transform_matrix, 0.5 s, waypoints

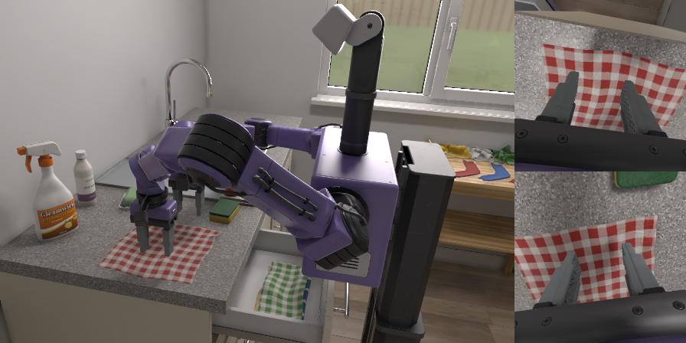R 467 -45 983, -1 0 -100, -100 2 1, 52. L 474 150 983, -1 0 -100, 100 -2 -1, 52. Base. Camera 91 903 1555, 18 -90 -41, -98 -21 4
right matrix: -0.018 -1.000 -0.007 0.467 -1.000 0.018 -0.002 -0.045 0.002 0.007 -1.000 0.983; gripper: 0.052
left matrix: 0.020 1.000 -0.009 0.474 1.000 -0.020 0.002 0.150 0.002 -0.009 -1.000 0.983; gripper: 0.052
base: 0.000 0.000 0.000

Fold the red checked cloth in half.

right matrix: -0.018 -1.000 0.000 0.497 -1.000 0.018 -0.001 -0.043 0.001 0.000 -1.000 0.983
left matrix: 0.019 1.000 -0.002 0.507 1.000 -0.019 0.001 0.148 0.000 -0.002 -1.000 0.983
